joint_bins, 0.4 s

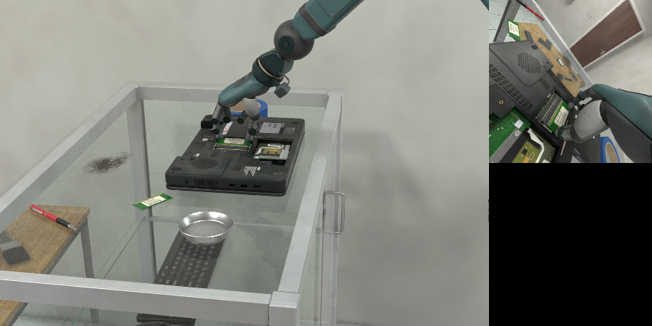R joints 1 31 103 7 -17, 665 -9 48, 5 -18 -98, 98 22 1, 20, tips 19 26 126, 21 88 125, 5 35 76. Torso joints 724. Camera 41 1245 584, 40 -83 -39, -90 -43 -2

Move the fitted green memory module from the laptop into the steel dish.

128 127 128 129 128 16 128 128 128 128 128 128 128 128 128 128
